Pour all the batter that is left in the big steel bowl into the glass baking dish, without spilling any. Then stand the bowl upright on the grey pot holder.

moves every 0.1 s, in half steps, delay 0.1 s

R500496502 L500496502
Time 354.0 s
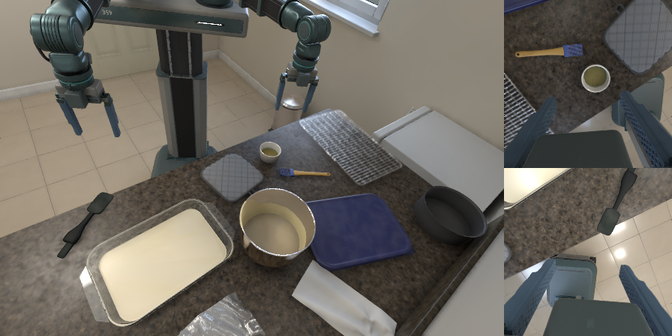C548 R414623379500600500400500492080e409560404 L542623430500600500400500492080e530560451

L496496491500504500500
L489496473500512500500
L480496449498522500500
R498498502 L474496427498532498500
L470496416498536498500
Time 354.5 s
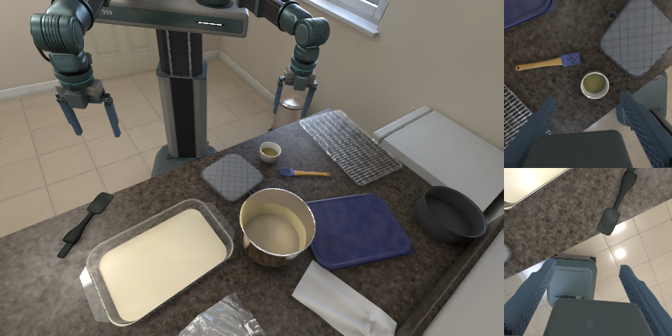C548 R414623379500600500400500492080e409560404 L540623422500600500400500503080e529560446

L469496412500538498500
L468496414500538500500
L468496414498538500500
L468496414498536500500
L469496412498536498500
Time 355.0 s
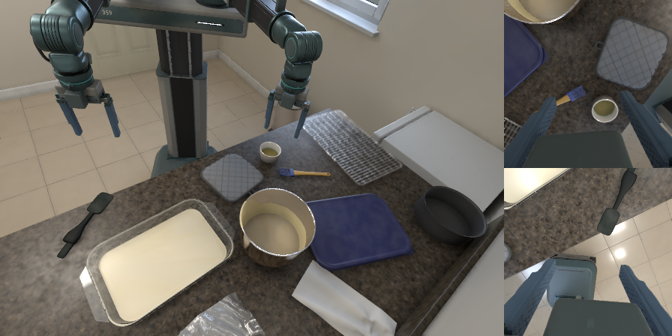C548 R414623379500600500400500492080e409560404 L531623396501600499408501540080e522560420

L469496412498538498500
L469496412498538498500
L467496412498538500500
L467496412498536500500
L472496425498532500500
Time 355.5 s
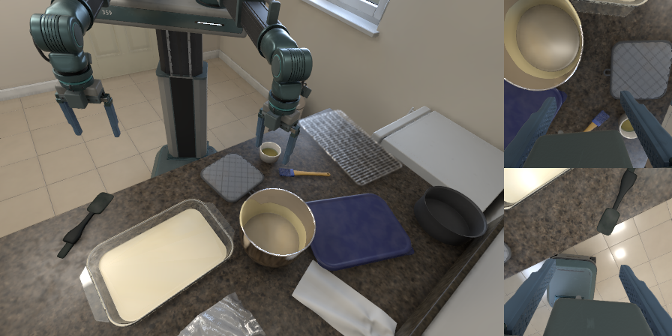C548 R414623379500600500400500492080e409560404 L523623372502600498427503569080e515560398

L477496442498526500500
L486496467498516500500
L495496487
hold
hold
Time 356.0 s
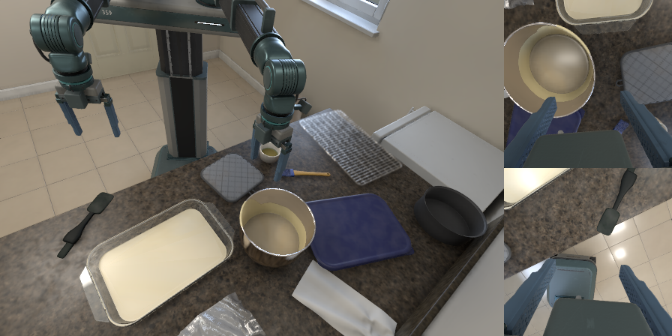C548 R414623379500600500400500492080e409560404 L520623364502600497437504577080e513560390

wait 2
R500502502 L498500502
R500514502e500516498 L498512502e499516496
R500530502e500532500 L500530502e499532496
R500546502e500544500 L500544502e501544496
R500556502e500546500 L500554502e501546496
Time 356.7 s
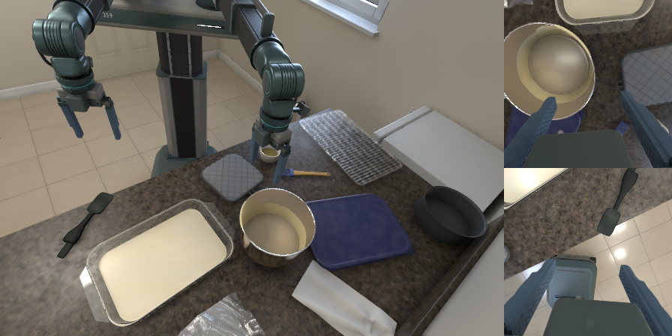C548 R414628379500600500400500492080e409566404 L519628364502600497436504577080e513566390

R500556502e500546500 L499556504e501546496
R499554504e500546500 L499554504e501546496
R499554504e500546500 L500554502e501546496
R498554502e500546498 L500554502e499546496
R498550502e500546498 L500548502e499546496
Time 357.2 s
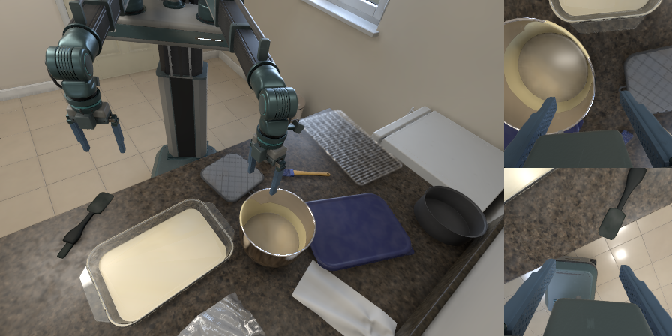C548 R414639379500600500400500492080e409576404 L519639364502600497436503577080e513576390

R500538502e500540498 L500536502e498540498
R500518502 L500518502
hold
hold
hold
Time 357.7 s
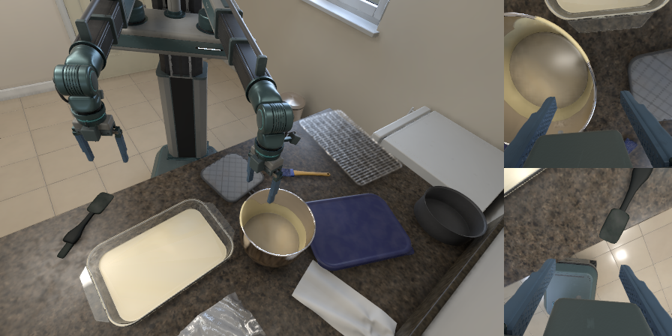C548 R414647379500600500400500492080e409584404 L520647364502600497436504577080e513584390

hold
R500498502
R500504502e500508500 L498504502e499508496
R500520502e500524500 L498518502e499524496
R500536502e500538500 L500536502e499538496
R500550502e500546500 L500550502e501546496
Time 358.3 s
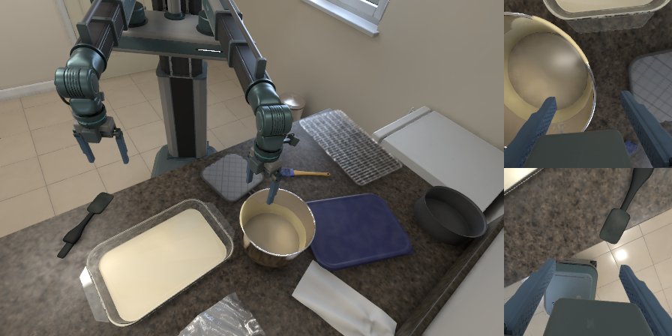C548 R414651379500600500400500492080e409588404 L519651364502600497436504577080e513588390

R500558502e500546500 L500558502e501546496
R500556502e500546500 L500556502e501546496
R500554502e500546500 L500554502e501546496
R500556502e500546500 L500556502e498546498
R500554502e500546500 L500554502e498546498
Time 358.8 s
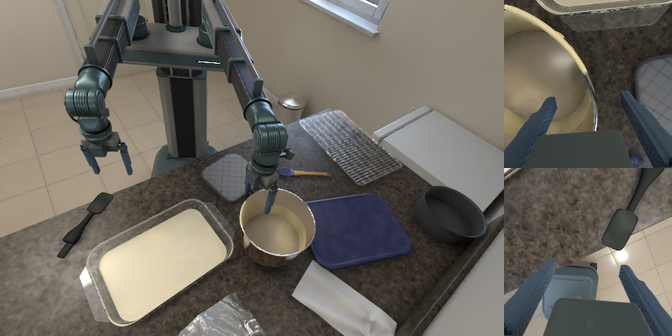C548 R414664379500600500400500492080e409601404 L519664364502600497436503577080e513601390

R498548502e500546500 L500548502e498546498
R498536502e500540500 L500536502e498540498
hold
R499500504
hold
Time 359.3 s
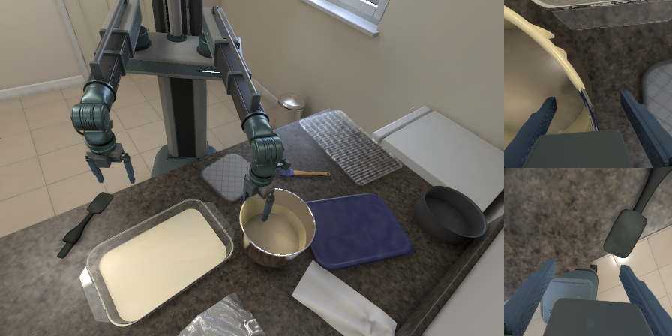C548 R414671379500600500400500492080e409608404 L520671364502600497436504577080e513608390

R500496502
hold
L498496502500502500460
L497496505500510500460
L494496507500518500460
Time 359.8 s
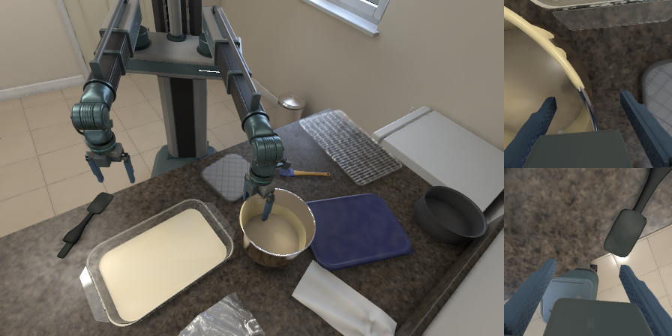C548 R414671379500600500400500492080e409608404 L519671364502600497437504578080e513608390

L497496505500516500500
hold
L500496502500500500460
L500496502500500500460
L500496502500500500463
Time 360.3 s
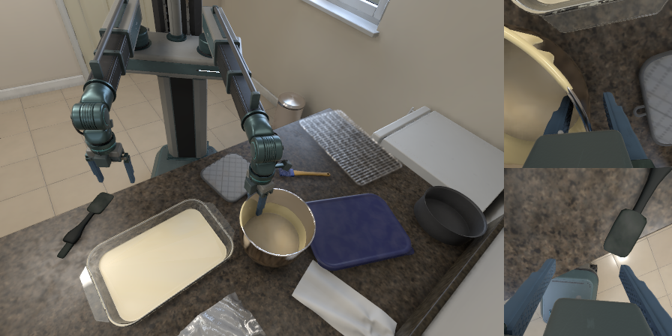C548 R414671379500600500400500492080e409608404 L519671364502600497444503583023e513608391

hold
hold
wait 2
R500496502
R500488502e500492500 L500488502e498492500
R500474502e500478500 L500474502e498478500
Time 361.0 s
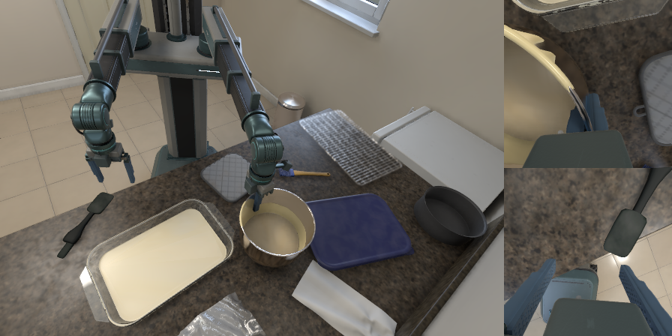C548 R414671379500600500400500492080e409608404 L519671364501600497444503583003e513608391

R499456504e500464500 L500454502e496464499
R499442504e500454500 L500440498493500494500e492454509
R497432504e500452498 L500422500489500492500e487452516
R497434504e500454498 L498424502487500491500e489454516
R497438504e500454498 L498428502e492454511
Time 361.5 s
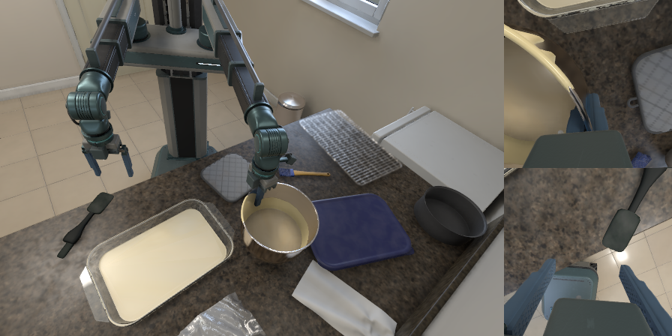C548 R414662379500600500400500492080e409599404 L519662364500600499444501583003e513599389

R497436504e500454498 L500426502e495454503
R498436502e501454496 L500428500e498454500
R500444502e501454496 L500434502493500494500e498454500
R499456504e500462498 L500448502e498462500
Re500482498 Le498482498
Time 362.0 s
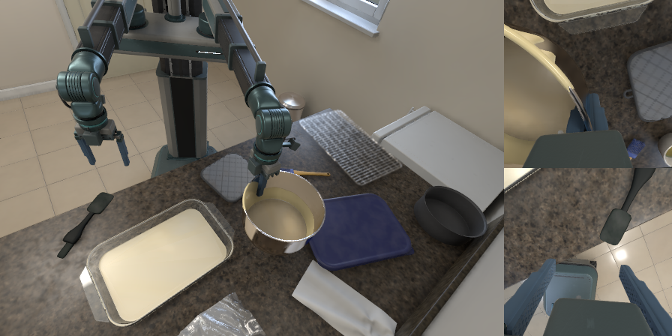C548 R414648379500600500400500492080e409584405 L519649364501600497444503583003e512584391

L500484502493500494500
R498502502
hold
hold
L491488496491494494500
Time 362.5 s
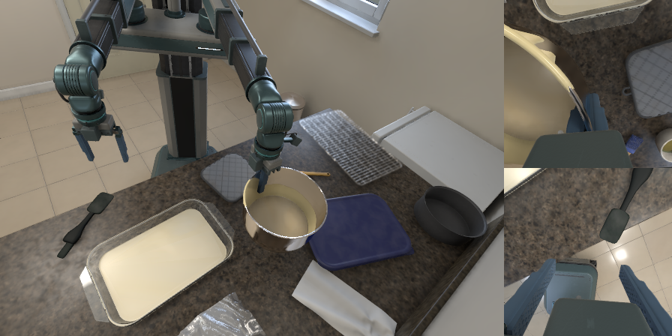C548 R414647379500600500400500492080e409584405 L519647364501600498444503583003e513584391

L479488492493486494500
L464490487495478497500
L454490485496474499500
L443490480498470502500
L435488479498466502500
